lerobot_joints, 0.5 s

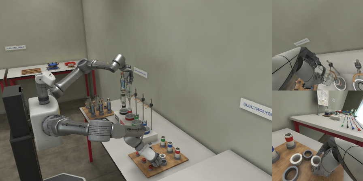R joints 93 88 -112 107 -131 61 -37, 608 -509 43, 45 11 -88, 23 -97 0, 23, tips 14 22 134, 16 76 136, 7 47 80, -11 43 71. L joints 118 39 -82 84 85 -102 99, 704 61 392, -1 0 -100, -82 -58 1, 36, tips 14 -24 134, 26 -75 135, 6 -76 135, -11 -47 60. Torso joints 483. Base. Camera 13 -1412 924, 43 83 -35, 89 -46 -2
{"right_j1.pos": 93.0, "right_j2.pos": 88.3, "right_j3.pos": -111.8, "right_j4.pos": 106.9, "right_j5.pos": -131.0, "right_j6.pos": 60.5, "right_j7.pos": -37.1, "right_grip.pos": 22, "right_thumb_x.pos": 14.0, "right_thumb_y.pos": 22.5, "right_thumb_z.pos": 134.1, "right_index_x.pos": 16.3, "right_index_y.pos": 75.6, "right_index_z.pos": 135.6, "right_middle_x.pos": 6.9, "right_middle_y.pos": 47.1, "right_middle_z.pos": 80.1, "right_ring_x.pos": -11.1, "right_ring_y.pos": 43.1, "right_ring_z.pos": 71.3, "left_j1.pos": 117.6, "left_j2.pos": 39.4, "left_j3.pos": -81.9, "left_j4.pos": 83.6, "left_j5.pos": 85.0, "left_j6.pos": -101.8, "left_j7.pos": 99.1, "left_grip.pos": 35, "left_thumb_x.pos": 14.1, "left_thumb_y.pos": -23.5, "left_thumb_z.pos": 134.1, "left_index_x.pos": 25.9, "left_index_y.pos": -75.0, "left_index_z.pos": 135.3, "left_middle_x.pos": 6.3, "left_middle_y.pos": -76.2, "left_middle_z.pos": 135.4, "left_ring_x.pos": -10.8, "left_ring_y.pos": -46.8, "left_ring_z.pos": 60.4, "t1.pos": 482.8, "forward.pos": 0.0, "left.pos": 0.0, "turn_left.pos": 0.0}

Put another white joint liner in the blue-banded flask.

{"right_j1.pos": 93.0, "right_j2.pos": 88.3, "right_j3.pos": -111.8, "right_j4.pos": 106.9, "right_j5.pos": -131.0, "right_j6.pos": 60.5, "right_j7.pos": -37.1, "right_grip.pos": 6, "right_thumb_x.pos": 14.9, "right_thumb_y.pos": 40.1, "right_thumb_z.pos": 130.3, "right_index_x.pos": 18.3, "right_index_y.pos": 55.6, "right_index_z.pos": 130.7, "right_middle_x.pos": 6.9, "right_middle_y.pos": 47.1, "right_middle_z.pos": 76.2, "right_ring_x.pos": -11.1, "right_ring_y.pos": 43.1, "right_ring_z.pos": 68.3, "left_j1.pos": 112.2, "left_j2.pos": 40.6, "left_j3.pos": -83.4, "left_j4.pos": 91.6, "left_j5.pos": 81.7, "left_j6.pos": -98.8, "left_j7.pos": 105.8, "left_grip.pos": 21, "left_thumb_x.pos": 17.1, "left_thumb_y.pos": -51.5, "left_thumb_z.pos": 126.1, "left_index_x.pos": 24.1, "left_index_y.pos": -61.2, "left_index_z.pos": 131.6, "left_middle_x.pos": 6.2, "left_middle_y.pos": -62.5, "left_middle_z.pos": 130.6, "left_ring_x.pos": -10.8, "left_ring_y.pos": -46.1, "left_ring_z.pos": 60.7, "t1.pos": 483.1, "forward.pos": -0.1, "left.pos": -0.1, "turn_left.pos": 0.0}
